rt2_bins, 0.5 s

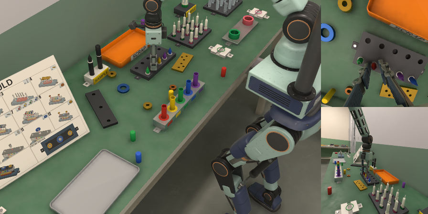R 500 210 44, 0 0 -100, 71 -71 0, 25. Base. Camera -388 1126 1051, 48 -52 -70, -73 -68 1

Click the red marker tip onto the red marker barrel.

0 127 129 127 128 128 128 242 128 128 128
